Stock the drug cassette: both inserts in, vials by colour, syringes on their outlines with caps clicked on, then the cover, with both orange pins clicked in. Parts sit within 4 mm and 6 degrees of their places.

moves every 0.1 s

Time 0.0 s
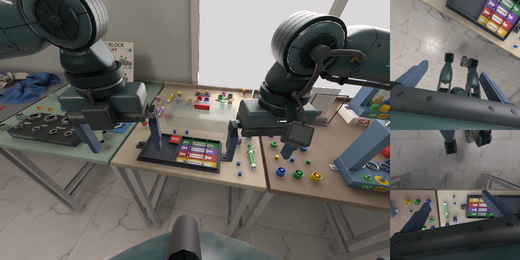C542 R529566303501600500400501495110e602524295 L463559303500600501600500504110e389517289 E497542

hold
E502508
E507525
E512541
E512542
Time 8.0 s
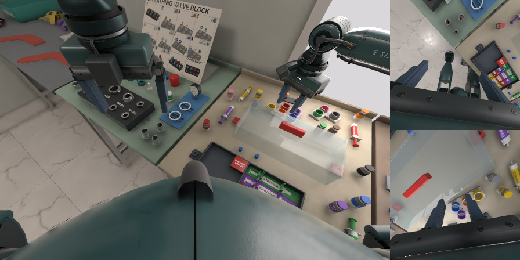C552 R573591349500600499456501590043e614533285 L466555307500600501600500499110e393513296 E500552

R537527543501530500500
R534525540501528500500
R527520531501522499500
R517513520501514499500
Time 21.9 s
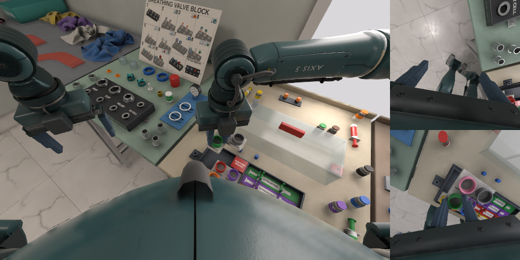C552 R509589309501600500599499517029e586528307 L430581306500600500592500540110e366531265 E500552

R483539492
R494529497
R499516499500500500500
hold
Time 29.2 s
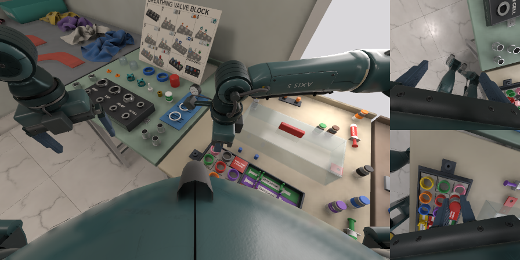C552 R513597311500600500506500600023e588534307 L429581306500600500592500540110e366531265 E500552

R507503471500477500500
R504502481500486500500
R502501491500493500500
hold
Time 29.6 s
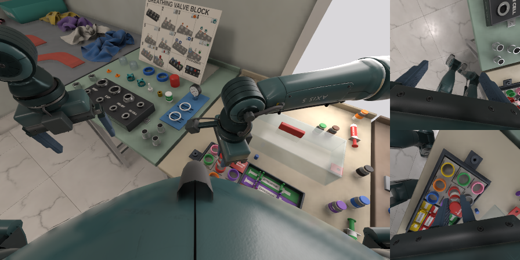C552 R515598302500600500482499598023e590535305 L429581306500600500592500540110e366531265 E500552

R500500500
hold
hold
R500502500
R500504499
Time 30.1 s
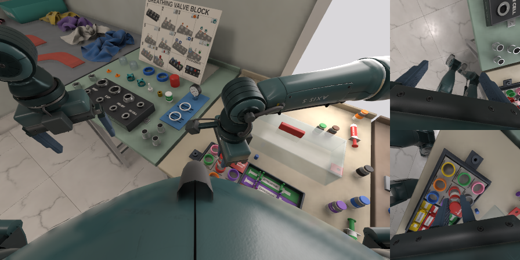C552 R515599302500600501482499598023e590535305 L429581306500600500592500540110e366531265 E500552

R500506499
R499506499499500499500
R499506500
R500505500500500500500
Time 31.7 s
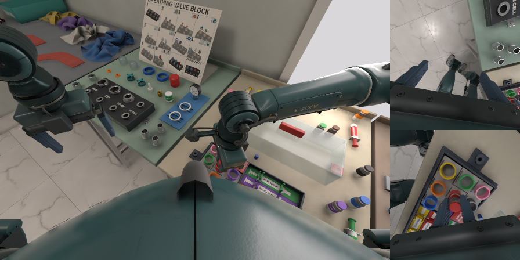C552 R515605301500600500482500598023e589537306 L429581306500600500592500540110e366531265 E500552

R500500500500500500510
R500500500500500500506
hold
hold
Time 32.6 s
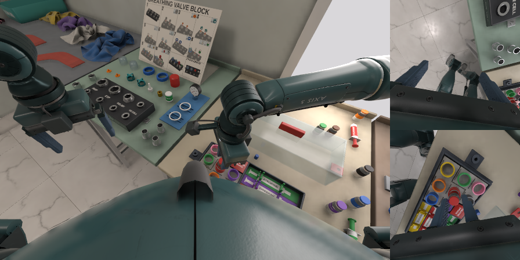C552 R516598302500600500485500599034e590534306 L429581306500600500592500540110e366531265 E500552

R518467530500520500500
R526479544500529500500
R532492552500535500500
R535499557500538500500
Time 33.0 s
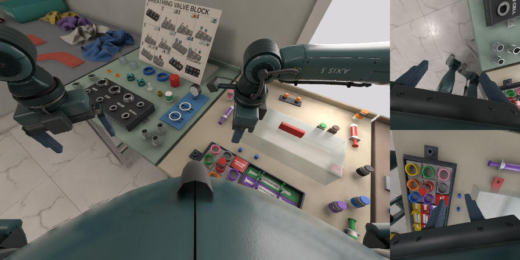C552 R527590321500600500529500596042e598530300 L429581306500600500592500540110e366531265 E500552

R536499557500539499500
R536499557500538499500
R535499557501538499500
R535500557501539500500
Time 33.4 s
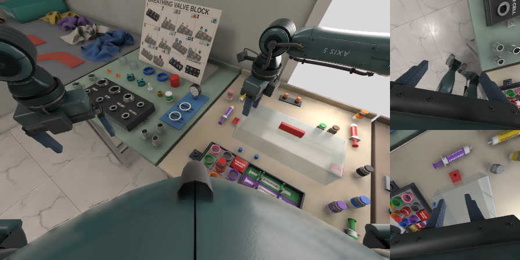C552 R542590345500600499575501566042e600531298 L429581306500600500592500540110e366531265 E500552

R534500556501539500500
R534502555501537499500e484500512
R530505550501533499500e481501513
R520513534501522499500e484506511
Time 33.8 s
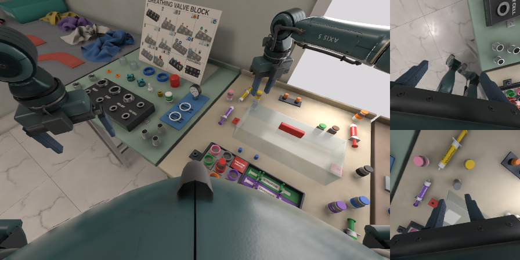C552 R555591367499600499598501520042e595532302 L429582306500600500592500540110e366531265 E500552

R510519516501511499500e491507506
R503514505e497504502
Re500503500
hold
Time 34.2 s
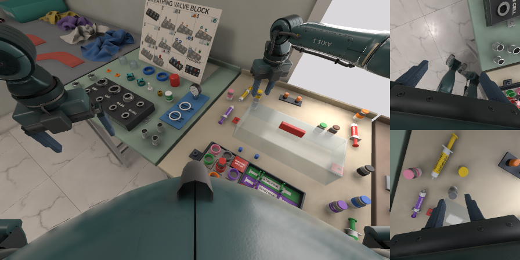C552 R556595369500600500599500515042e593533304 L429581306500600500592500540110e366531265 E500552

R499500501500500500500
hold
hold
R497508499500500500493
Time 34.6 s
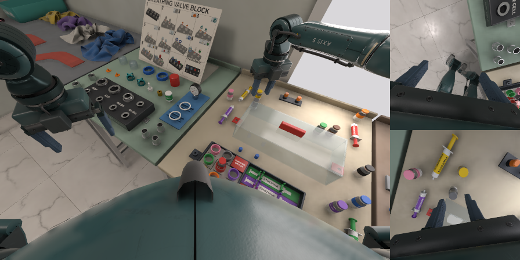C552 R556595369500600500599500514042e592533304 L429581306500600500592500540110e366531265 E500552

R496516499
R497522500
R499524500
R499521500
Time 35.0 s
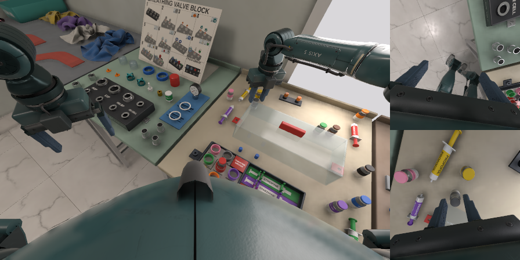C552 R555604369500600499599500514035e591537305 L429581306500600500592500540110e366531265 E500552

R500517500
R500509500
hold
hold
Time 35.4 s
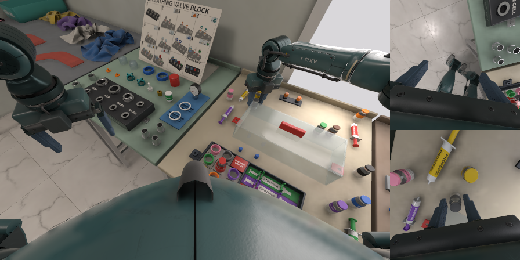C552 R555608369500600500599500514035e591539305 L429581306500600500592500540110e366531265 E500552

R500499500500500500483
hold
hold
hold
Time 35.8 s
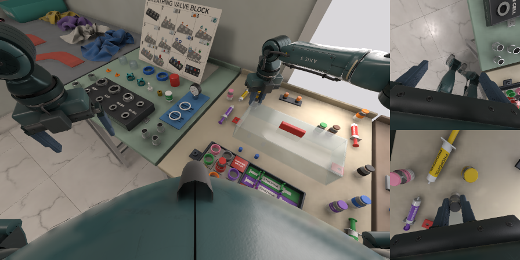C552 R555607369500600500599500514023e591539305 L429581306500600500592500540110e366531265 E500552

hold
hold
R500488500
R499474499500499500500
R496457495500495500500
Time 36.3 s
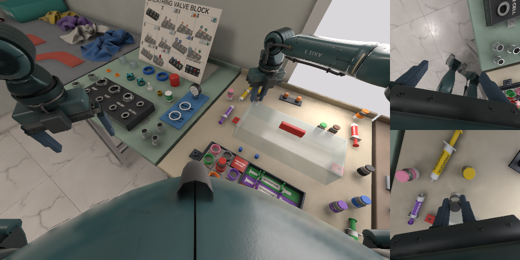C552 R555602369500600500599500515023e592537304 L429581306500600500592500540110e366531265 E500552

R492447487500489500500
R484449474500479500500
R477459461499470500500
R471479452499462500500
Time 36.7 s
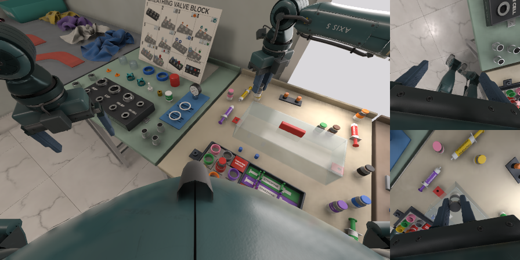C552 R548581356500600501588499548023e597528301 L429581306500600500592500540110e366531265 E500552

R468495447499458500500
R467507444499456500500e508498494
R467513443499456500500
R467516443499456501500
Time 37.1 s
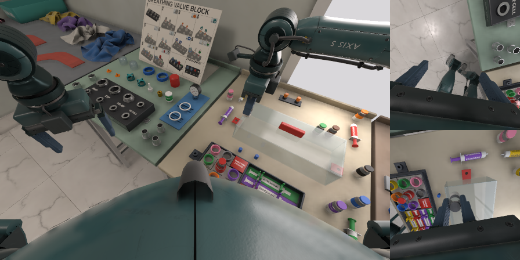C552 R536584336501600501549499587023e600527298 L429581306500600500592500540110e366531265 E500552

R467518444499457501500
R468520447499459501500
R472521453499464500500
R482522469499476500500
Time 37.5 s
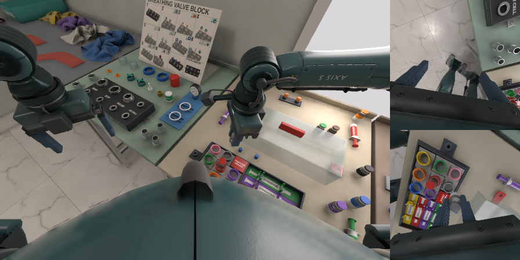C552 R522593312500600500488500599023e597531301 L429581306500600500592500540110e366531265 E500552

R491522485499489500500
R497515496500497500500
R499506500500499501500
R500500500
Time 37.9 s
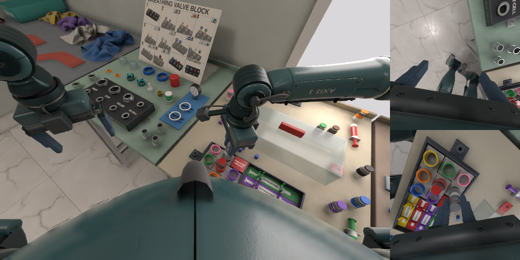C552 R521598310500600500482500598023e595535302 L429581306500600500592500540110e366531265 E500552

hold
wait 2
R500501500
R500503500
R499505499
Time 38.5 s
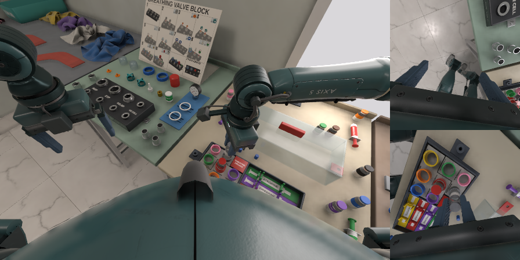C552 R521598310500600500482500598023e596535302 L429581306500600500592500540110e366531265 E500552

R499506499
R500506500
R500506500
R500505500
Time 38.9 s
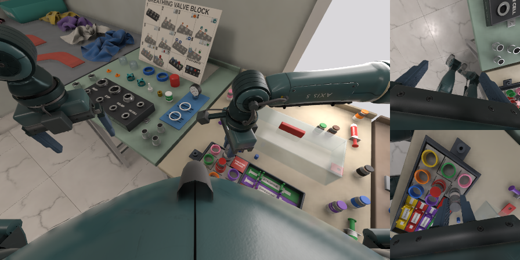C552 R521601310500600500482500598023e595536302 L429581306500600500592500540110e366531265 E500552

R500505500500500499500
R500506500
R500506500
R500505500
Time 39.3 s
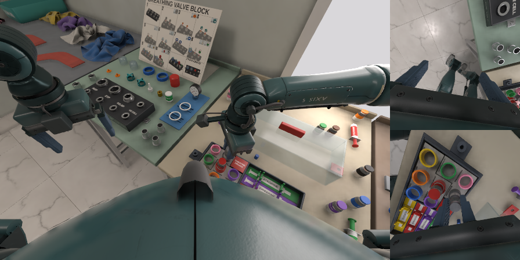C552 R521603310501600500482500598023e595537303 L429581306500600500592500540110e366531265 E500552

R500505500
R500504500
hold
hold
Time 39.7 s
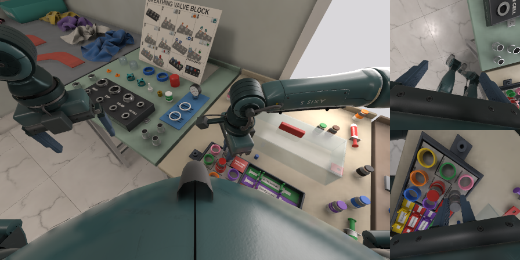C552 R521605310500600500482500598023e595538303 L429581306500600500592500540110e366531265 E500552

R500500500500500500510
R500500500500500500506
hold
hold
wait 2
